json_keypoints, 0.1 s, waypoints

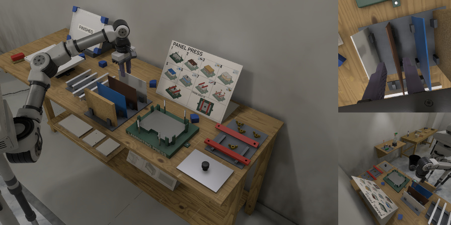R 749 238 218, 0 0 -100, -91 -41 0, 27. Base. Camera 370 -978 1029, 34 68 -65, 89 -45 -1
{"arm": {"points": [749.9, 237.9, 337.6, 771.0, 248.2, 217.6, 727.9, 228.7, 217.6]}, "base": [0.0, 0.0, 0.000]}

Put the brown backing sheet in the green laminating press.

{"arm": {"points": [735.2, 284.0, 257.1, 756.6, 294.2, 137.1, 713.4, 275.0, 137.1]}, "base": [-0.5, 0.1, 0.000]}
